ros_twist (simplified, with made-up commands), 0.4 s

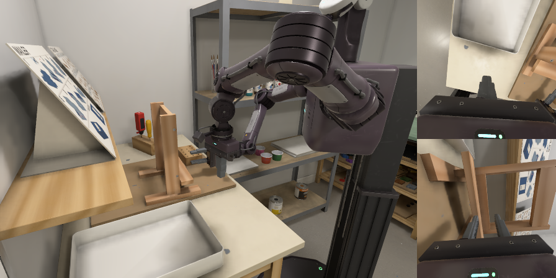R 577 -54 121, 83 56 0, 0 0 100, 36. L 405 210 205, 0 0 -100, 76 -65 0, 0. Base. Camera 294 861 574, 21 -91 -36, -97 -22 -1

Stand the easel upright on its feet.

right_twist: {linear: {x: 0.000, y: 0.000, z: 0.000}, angular: {x: 0.00, y: 0.00, z: 0.00}}
right_gripper: {position: 0.036}
left_twist: {linear: {x: 0.086, y: 0.109, z: -0.125}, angular: {x: -0.01, y: -0.01, z: -0.23}}
left_gripper: {position: 0.066}
cmd_vel: {linear: {x: 0.000, y: 0.000}, angular: {z: 0.000}}
